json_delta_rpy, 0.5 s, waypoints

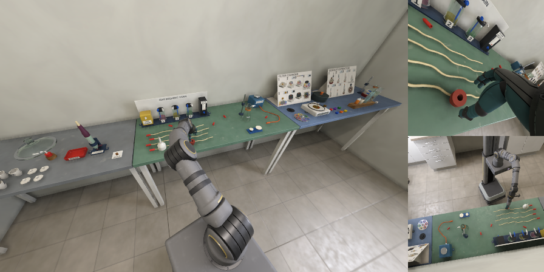R 644 -175 75, 0 0 -100, 65 -76 0, 62, tips 13 2 105, 18 76 105, 3 76 105. Base. Camera 11 116 723, 63 -38 -68, -52 -86 0

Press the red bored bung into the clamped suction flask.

{"arm": {"position": {"x": 3.9, "y": 2.8, "z": -32.6}, "grip": 0.73, "thumb": {"thumb_x": 0.0, "thumb_y": 1.3, "thumb_z": 0.0}, "index": {"index_x": 0.0, "index_y": -1.1, "index_z": 0.0}, "middle": {"middle_x": 0.0, "middle_y": -1.1, "middle_z": 0.0}}}
